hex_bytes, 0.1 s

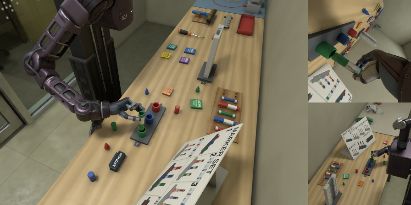R -42 564 461, 89 16 -43, 43 2 90, 17, tips 13 25 104, 20 54 105, 6 55 105, -8 36 47, -18 35 43. Base. Camera 695, 1 73 69, 100 -2 0

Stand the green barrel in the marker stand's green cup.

84F80480E800800800F90800800800800800800800800800800800800800800800800800800
